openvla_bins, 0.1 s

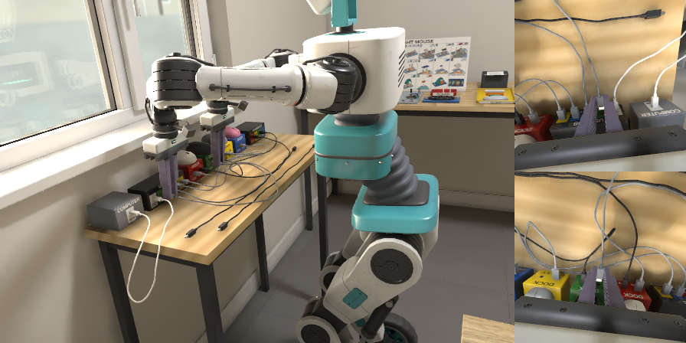R -125 -34 1331, -2 91 41, -45 36 -82, 15. L -238 57 1124, -2 91 41, -45 36 -82, 15. Base. Camera 471, -9 -93 -36

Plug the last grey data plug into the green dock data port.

127 127 129 128 128 128 0 127 127 128 128 128 128 1 128 128 128
